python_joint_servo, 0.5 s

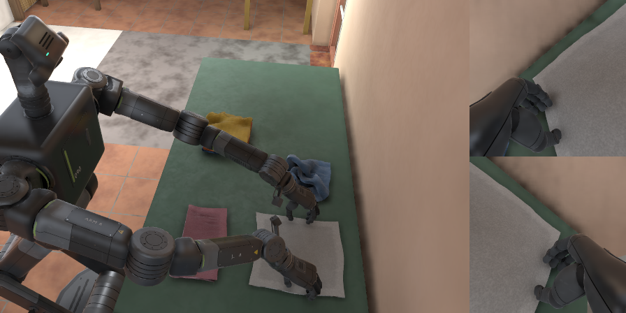R joints 81 12 -106 44 66 -41 50, 693 -120 824, 0 0 -100, 100 0 0, 40, tips 15 20 124, 21 74 125, 4 74 125, -12 75 122, -28 77 109. L joints 64 9 -58 43 33 -55 34, 694 121 823, 0 0 -100, -100 0 0, 40, tips 15 -19 124, 21 -74 125, 4 -74 125, -12 -75 122, -28 -77 109. Torso joints 311. Base. Camera 565 -740 1878, -8 73 -68, 99 12 2
right.servo_j([1.408, 0.205, -1.855, 0.764, 1.156, -0.713, 0.876])
right.gripper.move(0.040)
right.move_thumb(0.015, 0.020, 0.124)
right.move_index(0.021, 0.074, 0.125)
right.move_middle(0.004, 0.074, 0.125)
right.move_ring(-0.012, 0.075, 0.122)
right.move_little(-0.028, 0.077, 0.109)
left.servo_j([1.117, 0.159, -1.008, 0.751, 0.568, -0.955, 0.586])
left.gripper.move(0.040)
left.move_thumb(0.015, -0.019, 0.124)
left.move_index(0.021, -0.074, 0.125)
left.move_middle(0.004, -0.074, 0.125)
left.move_ring(-0.012, -0.075, 0.122)
left.move_little(-0.028, -0.077, 0.109)
torso.move(0.311)
base.move(0.000, 0.000, 0.000)

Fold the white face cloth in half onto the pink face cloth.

right.servo_j([1.390, 0.195, -1.851, 0.737, 1.155, -0.699, 0.864])
right.move_thumb(0.015, 0.019, 0.124)
right.move_index(0.021, 0.075, 0.125)
right.move_ring(-0.012, 0.075, 0.121)
right.move_little(-0.028, 0.076, 0.109)
left.servo_j([1.109, 0.150, -1.009, 0.726, 0.565, -0.933, 0.581])
left.move_index(0.021, -0.075, 0.125)
left.move_little(-0.028, -0.076, 0.109)
